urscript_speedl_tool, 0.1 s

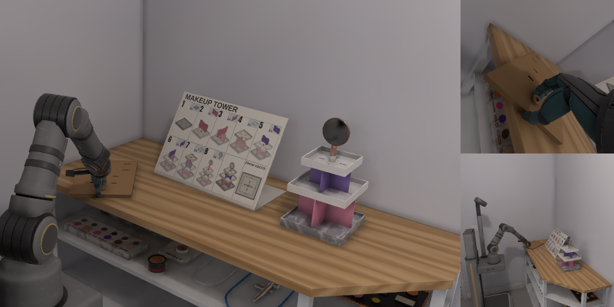R -359 717 1504, -2 98 19, -8 -20 98, 37, tips 12 15 104, 18 63 105, 3 65 105. Base. Camera 736, 2 36 93, 100 -6 0

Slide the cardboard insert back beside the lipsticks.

speedl(in_tool([0.095, 0.077, 0.016, -0.06, -0.12, 0.70]), a=5)
rq_move(185)
set_thumb([-0.001, 0.009, -0.010])
set_index([0.000, 0.000, 0.000])
set_middle([0.000, 0.000, 0.000])
set_base([0.000, 0.000, 0.00])
